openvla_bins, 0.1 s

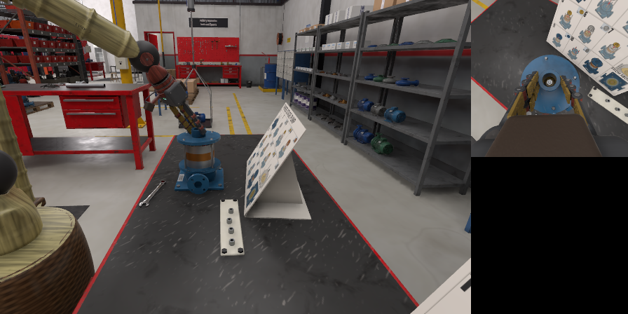R -136 -101 899, 42 63 65, 67 27 -69, 49. Camera 435, 1 -93 -36

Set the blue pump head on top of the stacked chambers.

128 130 129 128 128 128 76
